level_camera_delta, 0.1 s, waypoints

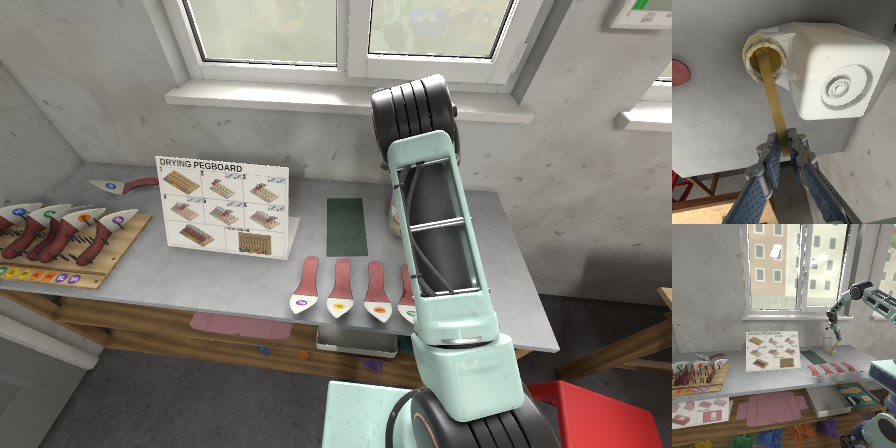R 294 590 639, 49 87 3, -5 -1 100, 13. Base. Head 6 49. Camera 762, 0 75 66, 100 0 0

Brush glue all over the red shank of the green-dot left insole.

R504504500500500504497 B500500500 E499500
